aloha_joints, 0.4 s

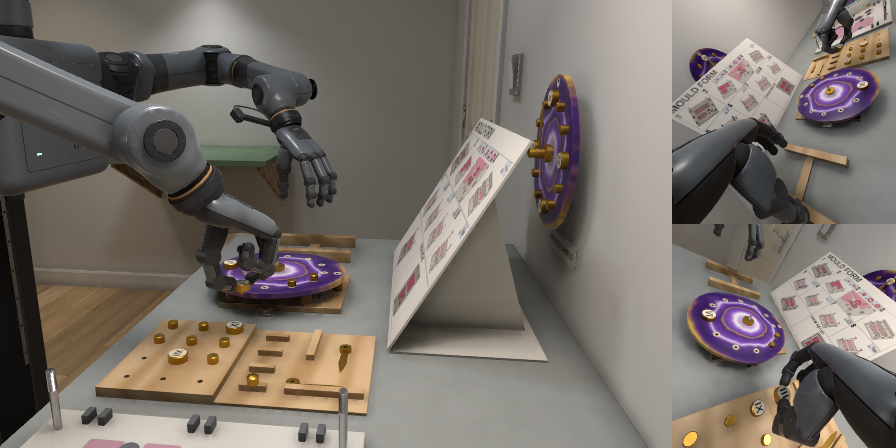R joints 95 93 -111 124 92 -27 3, 533 -246 61, -1 -1 -100, 73 69 -1, 7, tips 16 29 108, 25 61 110, 6 45 64, -13 42 57. L joints 67 87 -70 115 -89 43 -173, 507 156 101, 0 0 -100, -80 60 0, 82, tips 17 3 124, 28 -96 124, 6 -96 125, -17 -96 121. Torso joints 625. Base. Camera 765 -876 313, -17 95 -25, 98 18 0
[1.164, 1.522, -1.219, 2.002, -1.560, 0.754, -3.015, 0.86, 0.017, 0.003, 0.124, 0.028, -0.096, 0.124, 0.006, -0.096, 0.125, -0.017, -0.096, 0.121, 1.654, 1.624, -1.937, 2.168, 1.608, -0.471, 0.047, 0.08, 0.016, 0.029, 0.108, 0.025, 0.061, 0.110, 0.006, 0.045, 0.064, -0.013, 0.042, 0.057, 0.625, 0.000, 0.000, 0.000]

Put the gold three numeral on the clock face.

[1.163, 1.520, -1.221, 2.002, -1.564, 0.752, -3.013, 0.86, 0.017, 0.002, 0.124, 0.028, -0.096, 0.124, 0.006, -0.096, 0.125, -0.017, -0.096, 0.121, 1.620, 1.440, -1.944, 2.208, 1.115, -0.453, 0.630, 0.00, 0.019, 0.042, 0.102, 0.024, 0.048, 0.102, 0.006, 0.044, 0.065, -0.013, 0.042, 0.057, 0.627, 0.000, 0.000, 0.000]
